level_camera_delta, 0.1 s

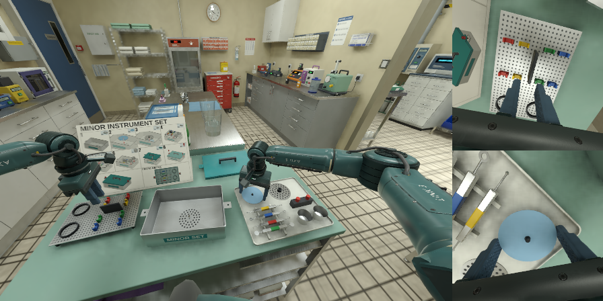R 109 495 416, 0 100 0, -93 0 37, 87. L -430 411 331, 0 100 1, 27 1 -96, 24. Base. Camera 517, 0 56 83, 100 0 0

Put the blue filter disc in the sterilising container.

R500496500500500500499
